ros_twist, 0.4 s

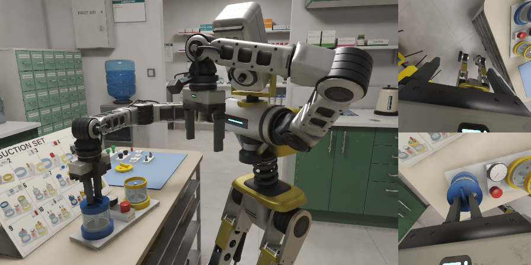R 572 -86 129, 0 0 -100, -86 -51 0, 20. L 361 182 333, 0 0 -100, 0 -100 0, 110. Base. Camera 715 728 520, -51 -82 -25, -85 53 -1

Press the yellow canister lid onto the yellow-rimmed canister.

right_twist: {linear: {x: -0.010, y: -0.017, z: 0.059}, angular: {x: 0.00, y: 0.00, z: -0.01}}
right_gripper: {position: 0.020}
left_twist: {linear: {x: 0.000, y: 0.000, z: 0.000}, angular: {x: 0.00, y: 0.00, z: 0.00}}
left_gripper: {position: 0.110}
cmd_vel: {linear: {x: 0.000, y: 0.000}, angular: {z: 0.000}}
